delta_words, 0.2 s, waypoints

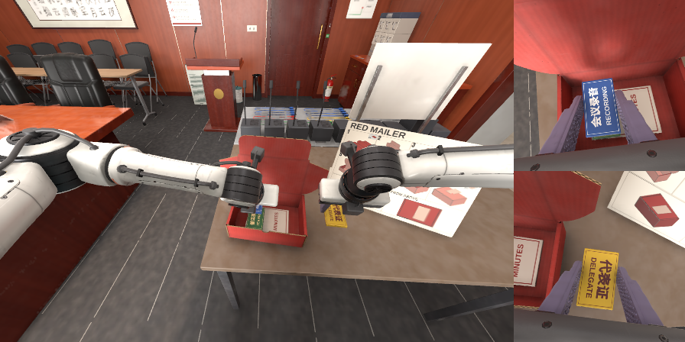R 228 418 300, 15 92 36, 98 -9 -17, 54. L -4 426 345, 8 82 57, 99 0 -14, 49. Base. Head 3 42. Camera 549, 0 67 74, 100 0 0

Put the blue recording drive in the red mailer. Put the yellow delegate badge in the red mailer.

R right 0 close 10 L down 2 close 10 B500500500
